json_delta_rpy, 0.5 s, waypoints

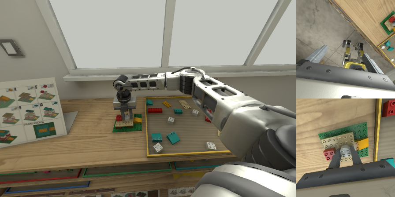R 515 -168 51, 0 0 -100, -48 -87 0, 30. L 336 221 398, 0 0 -100, 0 -100 0, 110. Base. Head -33 35. Camera 112 -48 459, 69 -45 -57, -54 -84 0

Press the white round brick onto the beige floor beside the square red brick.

{"right": {"position": {"x": 0.6, "y": 0.9, "z": -0.7}, "grip": 0.01}, "left": {"position": {"x": 1.5, "y": -0.1, "z": -0.5}, "rotation": {"roll": 0.0, "pitch": 0.1, "yaw": 0.0}}, "base": {"forward": 0.0, "left": 0.1, "turn_left": 0.0}}
